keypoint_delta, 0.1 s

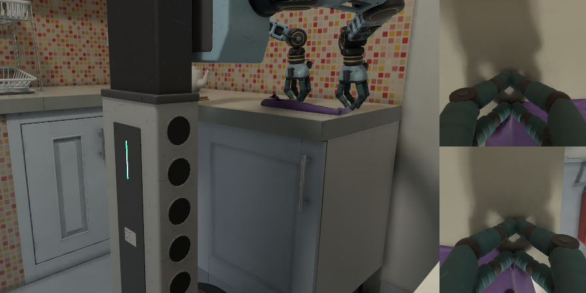R 442 133 1225, 12 99 12, 70 0 -72, 0, tips 19 -1 131, 19 7 132, -19 8 128, -19 -6 128. L 295 130 1383, 13 98 12, 69 0 -72, 0, tips 19 2 131, 19 -7 133, -19 -9 131, -19 4 132. Base. Camera 784, 0 22 98, 100 -1 0

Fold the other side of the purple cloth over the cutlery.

R496495495506499506506499506t500529479i500457464m500468476r500532476 L495497495506499507506499507t500471479i500545460m500542466r500458463 B500500500
